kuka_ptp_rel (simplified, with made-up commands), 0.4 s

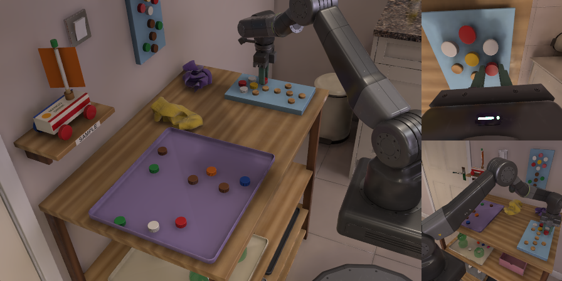R joints 34 65 46 0 69 -37, 598 -435 883, 0 0 -100, 5 -100 0, 29. Torso joints 482. Base. Camera 61 966 1750, 39 -69 -61, -89 -45 -6

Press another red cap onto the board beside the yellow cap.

PTP_REL {A1 -0.02, A2 1.16, A3 0.11, A4 0.01, A5 -1.20, A6 0.02}
GRIP(0.2)
